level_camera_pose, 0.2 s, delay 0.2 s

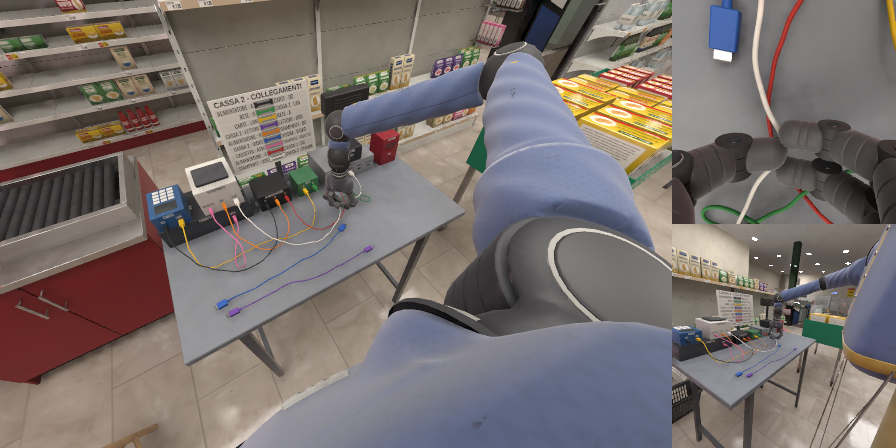R 18 744 724, 3 100 8, -88 -1 47, 0, tips 0 -10 159, 15 6 160, -15 5 161. Base. Head -36 50. Camera 784, 0 77 64, 100 0 0
R505686431503600508412499547000t500500500i500500500m500500500 B500500500 E500500

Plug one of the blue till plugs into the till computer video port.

R504693431504600509415499553000t500504498i500498498m500497498
